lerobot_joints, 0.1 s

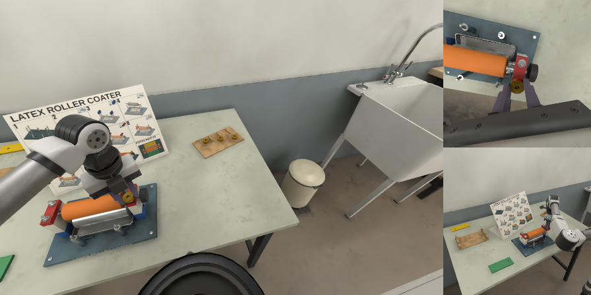R joints -92 97 77 130 76 96 117, 558 164 139, -1 1 -100, 41 -91 -1, 27. Torso joints 607. Base. Head -15 45. Camera 248 -22 580, 68 -19 -71, -27 -96 0
{"j1.pos": -92.4, "j2.pos": 96.9, "j3.pos": 76.7, "j4.pos": 129.6, "j5.pos": 76.4, "j6.pos": 96.5, "j7.pos": 117.0, "grip.pos": 25, "t1.pos": 606.5, "forward.pos": 0.0, "left.pos": 0.0, "turn_left.pos": 0.0, "pan.pos": -15.4, "tilt.pos": 45.2}

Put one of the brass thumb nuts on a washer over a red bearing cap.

{"j1.pos": -91.9, "j2.pos": 94.2, "j3.pos": 75.6, "j4.pos": 129.6, "j5.pos": 77.4, "j6.pos": 99.3, "j7.pos": 145.4, "grip.pos": 39, "t1.pos": 606.4, "forward.pos": 0.2, "left.pos": 0.2, "turn_left.pos": 0.0, "pan.pos": -15.4, "tilt.pos": 45.2}
